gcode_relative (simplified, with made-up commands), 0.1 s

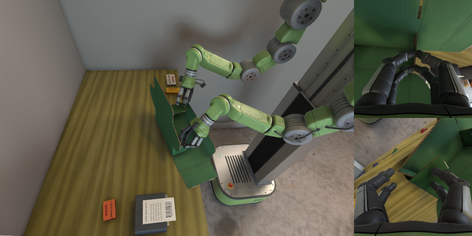R 518 -147 877, 18 32 -93, 45 82 36, 76, tips 18 -47 147, 18 45 145, -18 47 147, -18 -48 147. L 551 103 852, 59 21 -78, -35 94 -1, 0, tips 19 11 145, 18 -2 147, -18 -1 144, -18 7 144. Base. Camera 679 528 1546, -13 -64 -76, -99 12 7

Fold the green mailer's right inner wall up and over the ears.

T1 G91 G1 X0.7 Y1.8 Z-1.5 A0.0 B0.0 C0.0 S53.9
T1 M100 (thumb) 0.0 4.8 -1.0
T1 M100 (index) 0.0 -7.1 -1.2
T1 M100 (middle) 0.0 -6.8 -1.0
T1 M100 (ring) 0.0 6.5 -1.0
